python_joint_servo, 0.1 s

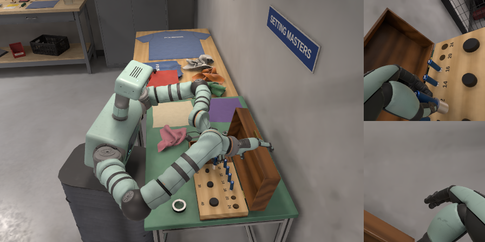R joints 104 77 -55 95 -118 60 -151, 659 -200 1162, 41 36 -84, 87 11 47, 81, tips 13 -10 103, 18 89 104, 3 90 105. L joints 111 39 -70 104 96 -92 93, 518 -59 963, 0 0 -100, -89 46 1, 7, tips 13 -31 104, 17 -51 105, 4 -50 105. Torso joints 142. Base. Camera 539 -955 1847, -14 79 -60, 99 16 -2
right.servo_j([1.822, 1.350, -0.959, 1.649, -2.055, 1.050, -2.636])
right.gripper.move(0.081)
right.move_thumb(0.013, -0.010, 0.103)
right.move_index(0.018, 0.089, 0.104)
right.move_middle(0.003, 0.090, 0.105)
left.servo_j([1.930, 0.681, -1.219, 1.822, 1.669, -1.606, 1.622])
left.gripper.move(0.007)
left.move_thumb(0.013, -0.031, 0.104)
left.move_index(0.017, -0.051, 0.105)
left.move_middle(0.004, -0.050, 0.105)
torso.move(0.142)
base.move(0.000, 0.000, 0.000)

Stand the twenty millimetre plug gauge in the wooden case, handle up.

right.servo_j([1.820, 1.365, -0.954, 1.657, -2.051, 1.051, -2.640])
right.move_index(0.018, 0.089, 0.105)
left.servo_j([1.952, 0.549, -1.228, 1.667, 1.637, -1.587, 1.594])
left.gripper.move(0.000)
left.move_thumb(0.014, -0.045, 0.099)
left.move_index(0.017, -0.041, 0.101)
left.move_middle(0.004, -0.044, 0.102)
